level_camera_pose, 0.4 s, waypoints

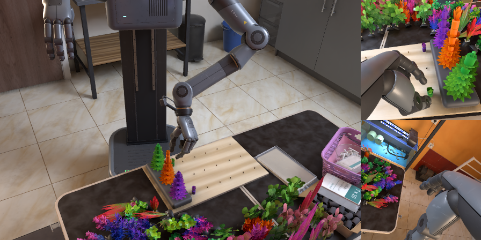R -291 414 883, 0 100 0, 15 0 -99, 96, tips 17 -13 122, 29 106 123, 6 107 125, -18 107 121. L 8 866 962, -41 89 -22, -68 -13 72, 11, tips 17 -27 123, 25 -66 125, 6 -44 75, -13 -40 67. Camera 929, 2 60 80, 100 -3 0
R427604471500600500515500401096t500500500i500500500m500500500r500500500 L502716490459589478432487572011t500500500i500500500m500500500r500500500

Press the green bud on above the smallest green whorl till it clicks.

L501718489459589478432487572011i501500500
